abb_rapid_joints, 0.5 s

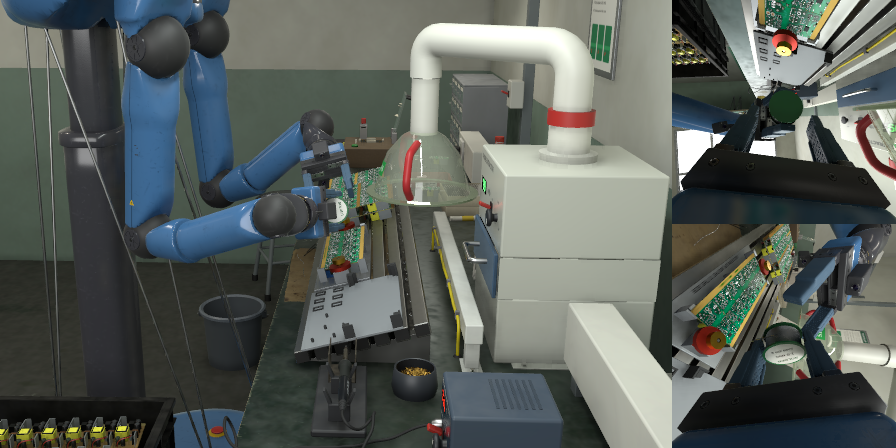R joints 31 -14 126 82 -99 9, 395 -151 197, 43 88 -19, -10 26 96, 53. L joints -25 -2 131 45 -84 -55, 386 -101 218, 17 -86 -48, 97 6 25, 68. Torso joints 603. Base. Camera 452 -1659 608, -3 96 -28, 100 4 0
T_ROB_R: MoveAbsJ [31.0,-14.1,126.1,81.6,-98.8,9.2], vmax, fine, tool0;
T_ROB_R: g_MoveTo 52.8;
T_ROB_L: MoveAbsJ [-25.0,-2.0,131.1,45.4,-84.0,-55.2], vmax, fine, tool0;
T_ROB_L: g_MoveTo 68.0;
Set_torso [602.7];
Set_base [0.0,0.0,0.0];

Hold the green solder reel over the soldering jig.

T_ROB_R: MoveAbsJ [31.1,-14.2,126.1,81.7,-98.8,9.2], vmax, fine, tool0;
T_ROB_R: g_MoveTo 29.7;
T_ROB_L: MoveAbsJ [-29.5,-0.3,126.1,42.6,-79.1,-54.9], vmax, fine, tool0;
Set_base [0.1,0.1,0.0];
